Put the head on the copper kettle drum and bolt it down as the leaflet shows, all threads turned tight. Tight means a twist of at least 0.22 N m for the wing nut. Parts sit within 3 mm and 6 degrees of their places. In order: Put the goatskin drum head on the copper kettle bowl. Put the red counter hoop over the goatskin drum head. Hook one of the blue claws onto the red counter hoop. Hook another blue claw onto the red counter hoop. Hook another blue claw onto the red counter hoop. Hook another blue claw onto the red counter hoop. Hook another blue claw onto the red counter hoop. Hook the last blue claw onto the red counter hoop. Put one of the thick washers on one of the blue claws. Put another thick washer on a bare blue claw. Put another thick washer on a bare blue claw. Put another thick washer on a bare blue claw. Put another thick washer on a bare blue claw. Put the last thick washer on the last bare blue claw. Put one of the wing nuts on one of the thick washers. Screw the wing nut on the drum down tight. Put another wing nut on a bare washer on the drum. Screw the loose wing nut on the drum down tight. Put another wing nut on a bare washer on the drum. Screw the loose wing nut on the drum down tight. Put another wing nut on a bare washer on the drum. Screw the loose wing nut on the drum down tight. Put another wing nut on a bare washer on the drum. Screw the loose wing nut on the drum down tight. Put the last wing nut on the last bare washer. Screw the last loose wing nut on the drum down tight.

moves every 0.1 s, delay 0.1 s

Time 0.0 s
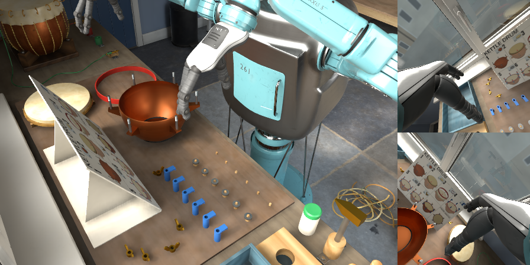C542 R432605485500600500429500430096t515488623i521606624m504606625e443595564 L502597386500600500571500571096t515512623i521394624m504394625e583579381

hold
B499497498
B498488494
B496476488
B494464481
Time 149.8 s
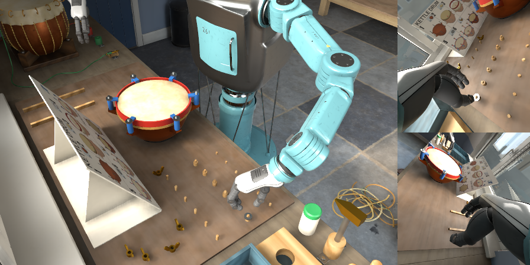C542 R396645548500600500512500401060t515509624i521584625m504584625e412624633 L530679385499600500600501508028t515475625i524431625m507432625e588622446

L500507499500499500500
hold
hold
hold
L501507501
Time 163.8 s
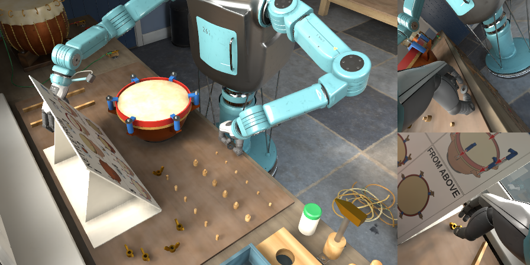C542 R387684468500600500450500413026t515526624i523568625m506567625e426636556 L523696453499600500557500418017t517476606i517431607m506457575e598626450

Li501511501
Lt500493500i500505500
Lt500505499i500501499m500500499
Lt500503498i501503498m500500497
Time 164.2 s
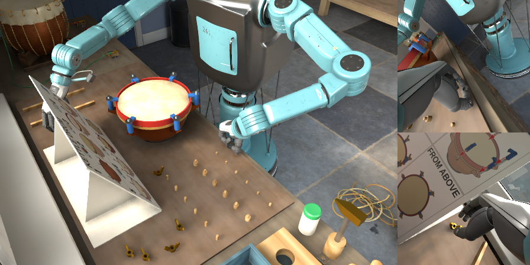C542 R387684468500600500450500413026t515526624i523568625m506567625e426636556 L523696453499600500557501418006t517468608i518438609m506457575e598625450

hold
Lt500499499i500504499m500500497
L501499500m500500497
L500497500t500497500i500503500m500500497
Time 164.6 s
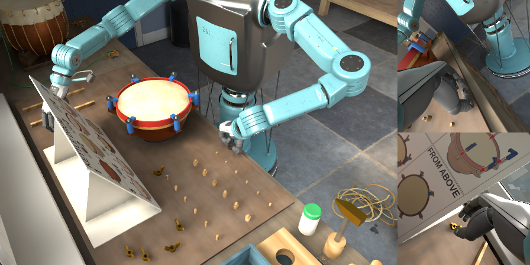C542 R387684468500600500450500413026t515526624i523568625m506567625e425636556 L523696453499600500557501418008t517471606i518440607m506456571e598626450

L500494500m500500497
L500492500i501504499m500500497
L500489500500501500500t501497498i501505498m500500497
L499485502500503500500
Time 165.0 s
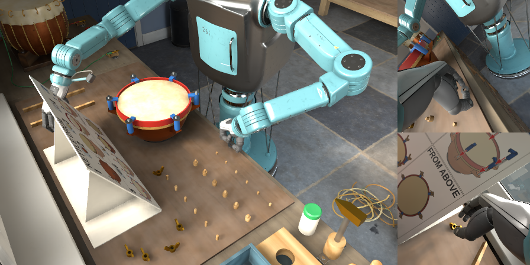C542 R387684468500600500450500413026t515526624i523568625m506567625e425636556 L524694453500600500557500418007t517470607i518440608m506456567e599625450

L496473508500507500500t500498498m500499498
L491461515500512500500e494490495
L484454523500518500500e482490490
L478453530501522500500
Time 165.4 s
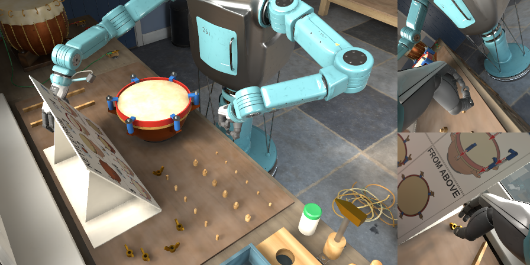C542 R387684468500600500450500413026t515526624i523568625m506567625e425636556 L521681457499600500546500411007t518470607i518440608m506455565e598622449

L474454534501524500500
L472456536500524499500
L471460534500522499500
L470466529500517500500e450489491
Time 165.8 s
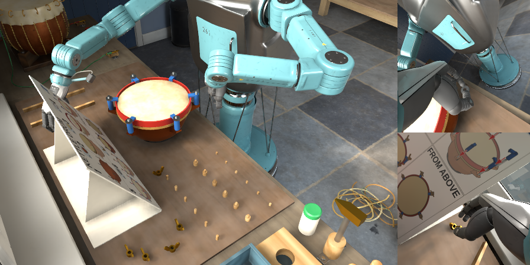C542 R387684468500600500450500413026t515526624i523568625m506567625e425636556 L510662472500600500513500401007t518470607i518440608m506455565e583620444

L468477518501510500500
L469490508501504500500
L477503500
L487509496
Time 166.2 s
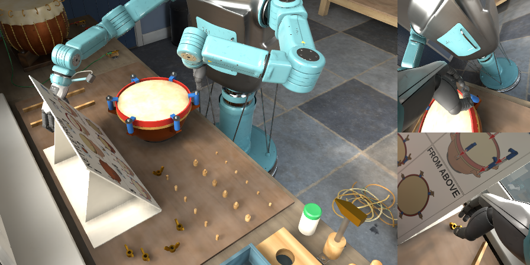C542 R387684468500600500450500413026t515526624i523568625m506567625e425636556 L498654479500600501500501400007t518470607i518440608m506455565e563617442

L495508496
hold
hold
hold
L500503501496500494500
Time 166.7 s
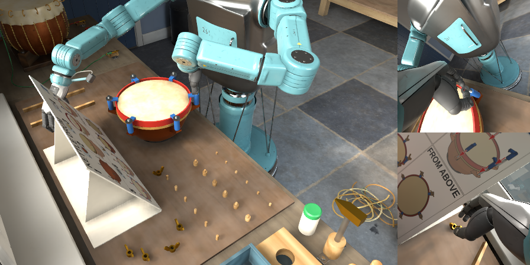C542 R387684468500600500450500413026t515526624i523568625m506567625e425636556 L496656478500600501500501400007t518470607i518440608m506455565e560618442

L501505502493500488500
L500505502495500490500
L500505501498500496500
L501505500
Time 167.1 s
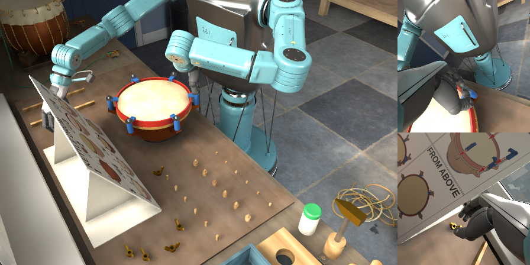C542 R386684468500600500450500413026t515526624i523568625m506567625e425636556 L496658478511599494500494400007t518470607i518440608m506455565e555617443

L500505500
L500505500
L500506500
L500505500
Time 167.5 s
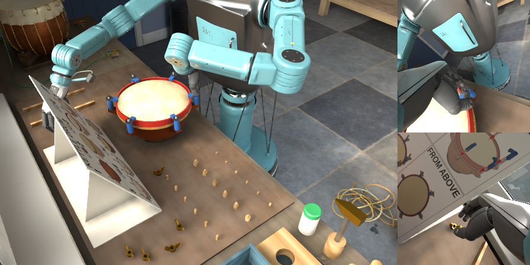C542 R387684468500600500450500413026t515526624i523568625m506567625e425636556 L496660478512599494500494400007t518470607i518440608m506455565e555618443

L500504500
hold
L500502500
hold
